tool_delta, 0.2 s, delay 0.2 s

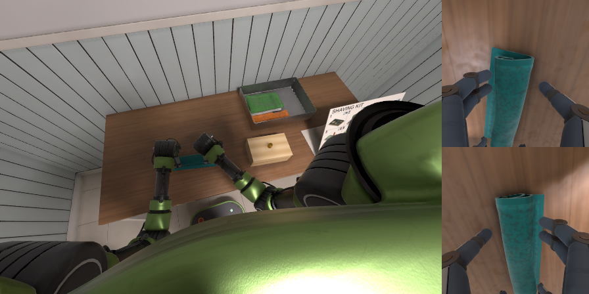R -74 811 340, 1 100 -9, 14 -9 -99, 70, tips 0 -44 146, 12 43 147, -12 43 147. L -235 813 317, 2 100 -8, -22 9 97, 69, tips 0 44 146, 12 -43 147, -12 -43 147. Base. Camera 860, 0 90 43, 100 0 0

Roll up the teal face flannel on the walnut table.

R502497509486500499495t500504500i500497500m500497500 L499502508513500500495t500496500i500503500m500503500 B500500500
